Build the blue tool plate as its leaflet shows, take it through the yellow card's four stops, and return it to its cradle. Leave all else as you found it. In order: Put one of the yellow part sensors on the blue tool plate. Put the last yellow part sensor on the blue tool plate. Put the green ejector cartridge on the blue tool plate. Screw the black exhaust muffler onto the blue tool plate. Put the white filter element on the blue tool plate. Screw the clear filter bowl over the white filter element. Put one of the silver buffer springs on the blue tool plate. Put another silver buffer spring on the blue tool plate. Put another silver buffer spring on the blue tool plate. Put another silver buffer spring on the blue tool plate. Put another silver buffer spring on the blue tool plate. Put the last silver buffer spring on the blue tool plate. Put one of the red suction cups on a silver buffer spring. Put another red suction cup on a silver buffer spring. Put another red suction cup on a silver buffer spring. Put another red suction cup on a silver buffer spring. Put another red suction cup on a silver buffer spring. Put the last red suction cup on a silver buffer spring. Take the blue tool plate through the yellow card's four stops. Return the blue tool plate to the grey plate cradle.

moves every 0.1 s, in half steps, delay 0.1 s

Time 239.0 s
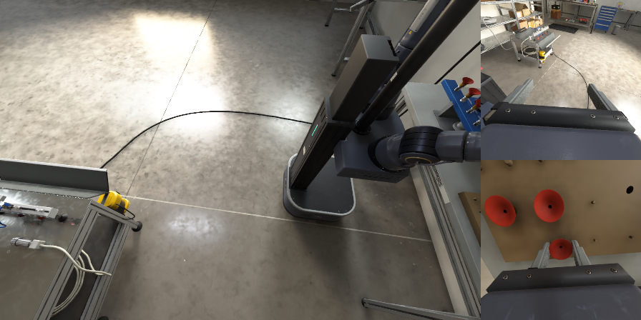C560 R749680251499600500514500599043e705588306 L619610522411541480478500598110e677560460

R498442504
R497442525
R496450550
R497462580e472454549
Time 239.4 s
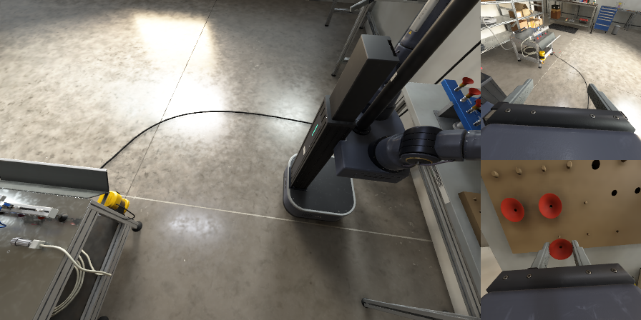C560 R750669253500600500514500599043e701583309 L619610521411541480478500598110e677560460

R496472600e468452554
R497476609e464454554
R496476608
R496476608
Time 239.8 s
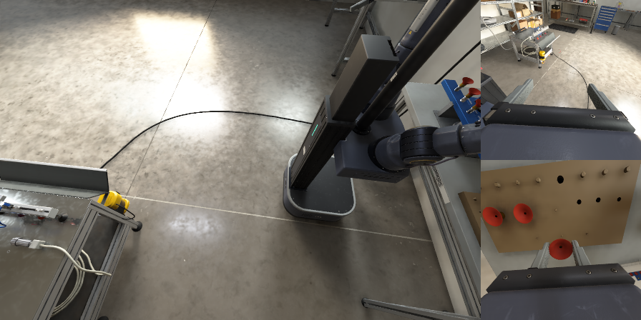C560 R749663272500600499514501599043e694574319 L619610522411541480478500598110e677560460

R496476608
R497478606
R497478606
R497476609
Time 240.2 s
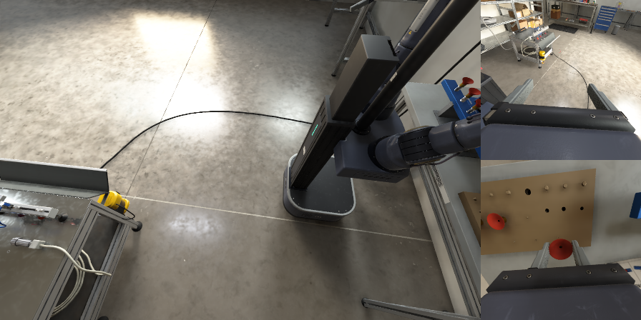C560 R749658294500600499514501599043e686567327 L618610522411541480478500598110e677560460

R496476608
R495476610
R496478608
R496478608e482490528
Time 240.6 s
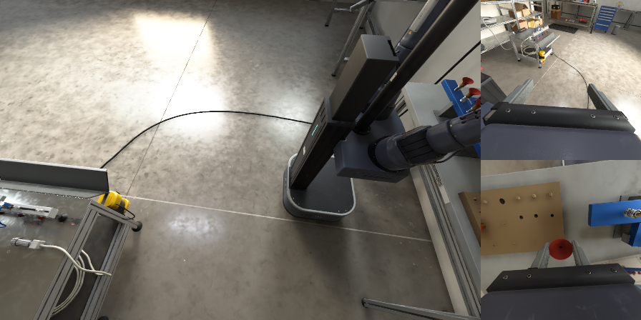C560 R749653317500600499514501599043e678563332 L618610522411541480478500598110e677560460

R497478606e489492531
R498480611e492494531
R497486609e496496531
R496488608e501498535
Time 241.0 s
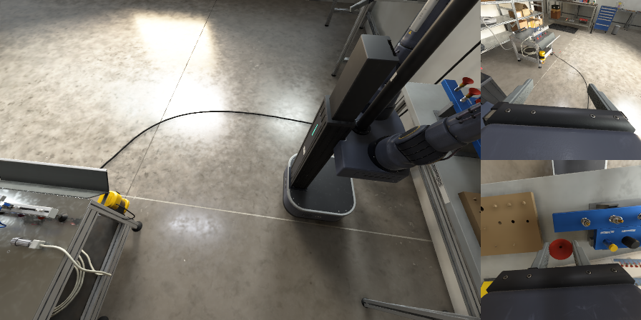C560 R748649340500600499514501599043e676562338 L618610522411541480478500598110e677560460

R497490606e503498538
R497490606e505500542
R497490606e508502545
R496490608e510504548
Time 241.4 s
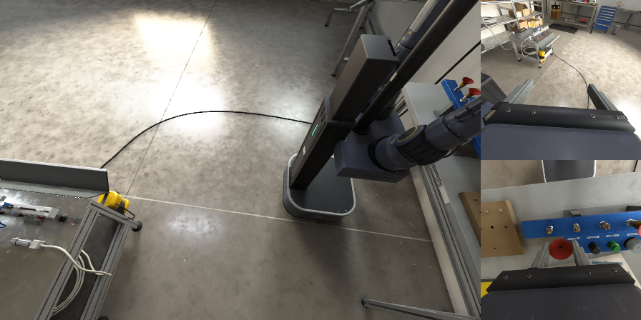C560 R748647363500600499514501599043e676561346 L618610522411541480478500598110e677560460

R496492605502500499500e510506548
R497498588e509506544
R497506562
R497516533
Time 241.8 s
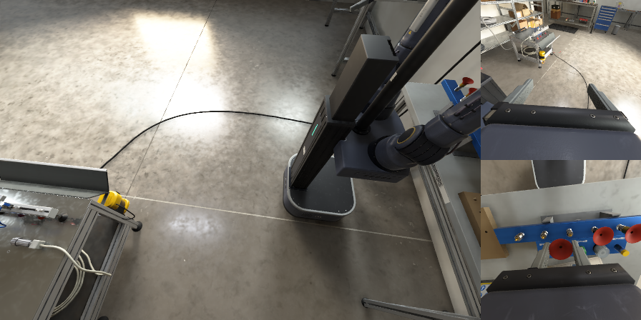C560 R748646384500600499514501599043e679562356 L618611522411541480478500598110e677560460

R498522511
R499516498
R498508497
hold
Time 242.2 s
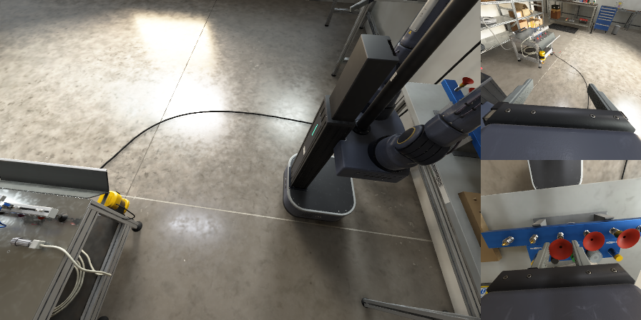C560 R747649389500600500514500599043e680563359 L618611522411541480478500598110e677560460

R499500498
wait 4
R498498497
R498500494
hold
